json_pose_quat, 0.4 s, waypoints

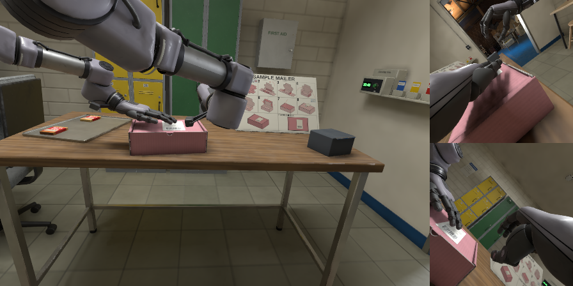R 543 -134 968, 60 53 -60, 25 59 77, 40, tips 15 20 124, 23 75 125, 5 74 125, -11 40 66, -27 38 60. L 460 59 848, 23 -26 -94, -64 69 -35, 29, tips 55 -104 75, 30 -143 97, 5 -153 102, -20 -144 98, -44 -122 86. Base. Camera 32 -588 1097, 74 59 -33, 64 -76 6
{"right": {"position": [0.543, -0.134, 0.968], "rotation": [0.238, 0.251, 0.858, 0.380], "gripper": 0.040, "thumb": [0.015, 0.020, 0.124], "index": [0.023, 0.075, 0.125], "middle": [0.005, 0.074, 0.125], "ring": [-0.011, 0.040, 0.066], "little": [-0.027, 0.038, 0.060]}, "left": {"position": [0.460, 0.059, 0.848], "rotation": [0.061, -0.360, 0.916, -0.165], "gripper": 0.029, "thumb": [0.055, -0.104, 0.075], "index": [0.030, -0.143, 0.097], "middle": [0.005, -0.153, 0.102], "ring": [-0.020, -0.144, 0.098], "little": [-0.044, -0.122, 0.086]}, "base": [0.000, 0.000, 0.000]}

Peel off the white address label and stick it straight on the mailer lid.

{"right": {"position": [0.543, -0.133, 0.967], "rotation": [0.238, 0.251, 0.858, 0.381], "gripper": 0.039, "index": [0.023, 0.074, 0.125]}, "left": {"position": [0.460, 0.061, 0.848], "index": [0.031, -0.143, 0.097]}}
